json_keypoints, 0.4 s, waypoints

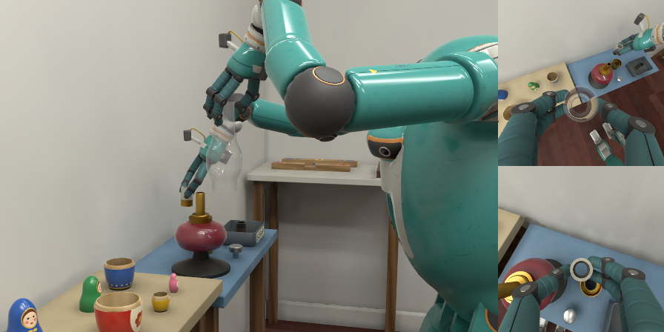R 599 -184 165, 50 12 -86, 26 -97 2, 21, tips 0 -20 145, 12 18 146, -12 18 146. L 460 116 371, 45 -29 -84, -54 -84 0, 34, tips 0 26 145, 12 -24 146, -12 -26 146. Base. Camera 286 1242 441, 11 -98 -15, -99 -11 0
{"right": {"points": [538.5, -197.6, 267.8, 593.4, -163.8, 164.5, 603.9, -203.5, 165.3], "thumb": [0.0, -20.1, 144.6], "index": [11.5, 17.7, 146.0], "middle": [-11.5, 18.3, 146.0]}, "left": {"points": [405.4, 151.1, 472.2, 445.2, 93.0, 371.3, 474.4, 138.9, 371.0], "thumb": [0.0, 26.5, 145.1], "index": [11.5, -24.4, 146.4], "middle": [-11.5, -25.7, 146.5]}, "base": [0.0, 0.0, 0.000]}

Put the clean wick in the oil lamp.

{"right": {"points": [495.7, -106.5, 348.4, 542.8, -72.2, 242.8, 553.6, -96.1, 243.1], "thumb": [0.0, -2.4, 137.5], "index": [11.5, 4.0, 141.2], "middle": [-11.5, 4.8, 141.5]}, "left": {"points": [405.1, 151.2, 472.6, 449.0, 99.2, 371.8, 470.3, 132.7, 371.6], "thumb": [0.0, 7.2, 139.0], "index": [11.5, -8.4, 141.4], "middle": [-11.5, -10.0, 141.9]}, "base": [0.0, -0.1, 0.000]}
